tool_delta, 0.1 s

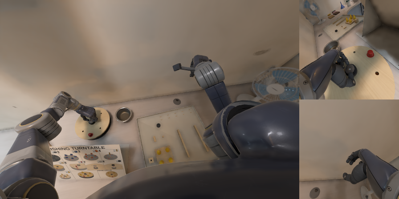R 229 364 420, 13 91 40, 27 -42 87, 36, tips 15 21 124, 23 72 125, 7 72 125, -10 40 66, -22 39 59. L -424 707 264, -2 97 -24, -100 0 8, 18, tips 16 -21 107, 18 -64 108, 6 -44 68, -10 -41 60, -21 -40 55. Base. Head -17 57. Camera 786, 0 84 54, 100 0 0

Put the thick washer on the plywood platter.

R500500500t500499500m501500500r500500499l500500500 L500499503500500500485t500498498i501504498m500500500r500500500l500500500
